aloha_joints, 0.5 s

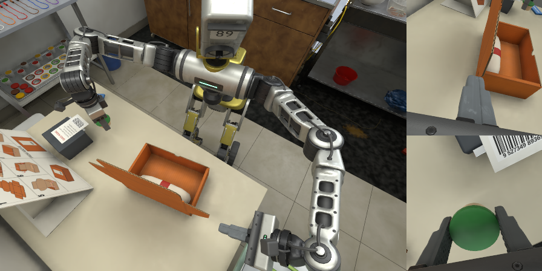R joints 127 70 -110 111 -73 100 -109, 379 -328 89, 0 0 -100, -51 -86 0, 54. L joints 111 40 -111 46 -15 88 -82, 570 222 186, 4 -86 -51, -100 -4 0, 0. Torso joints 221. Base. Camera 642 175 728, -48 -17 -86, -38 93 3
[1.937, 0.699, -1.932, 0.796, -0.258, 1.538, -1.428, 0.00, 2.221, 1.214, -1.919, 1.929, -1.277, 1.745, -1.911, 0.49, 0.221, 0.000, 0.000, 0.000]

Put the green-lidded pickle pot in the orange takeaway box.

[1.936, 0.700, -1.932, 0.797, -0.258, 1.537, -1.429, 0.00, 2.190, 0.857, -1.844, 1.870, -1.132, 1.651, -1.847, 0.47, 0.222, 0.000, 0.000, 0.000]
